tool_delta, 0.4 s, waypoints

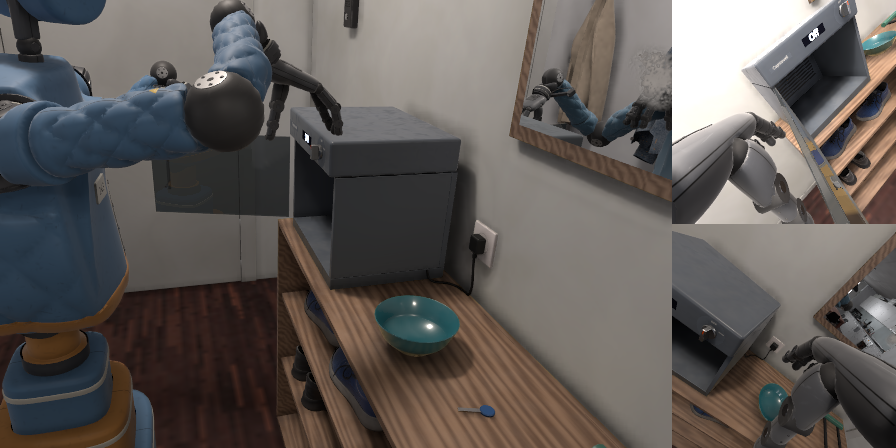R -53 218 958, 10 99 3, 95 -11 30, 96, tips 17 -13 122, 29 106 123, 6 107 125, -18 107 121. L -343 380 1490, 15 99 -6, -99 15 -3, 96, tips 17 13 122, 29 -106 123, 6 -107 124, -18 -107 121. Camera 1429, 2 39 92, 100 -5 0

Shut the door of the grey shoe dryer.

R500500500 L532507505504503508500t500500500i500500500r500500500
